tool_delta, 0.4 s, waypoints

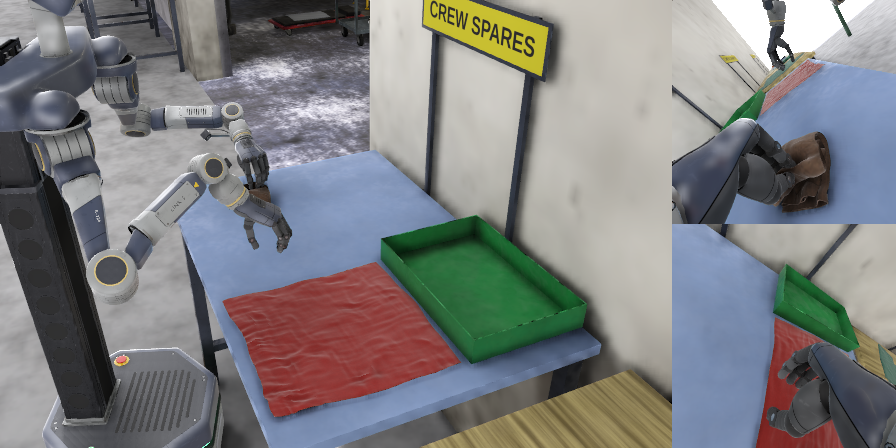R -181 808 1274, 0 100 0, 100 0 9, 40, tips 15 19 124, 21 74 125, 4 74 125, -12 75 122, -28 77 109. L -271 877 1710, 16 93 -34, -40 37 84, 0, tips 13 -35 123, 22 -47 125, 2 -48 126, -13 -47 122, -27 -49 109. Base. Camera 1724, -1 51 86, 100 2 0

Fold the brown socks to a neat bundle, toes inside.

R500500500500500500499t500500500m500500500r500500500l500500500 L499500501500500499520t502514501i499476501m501475500r499477500l499473500 B500500500
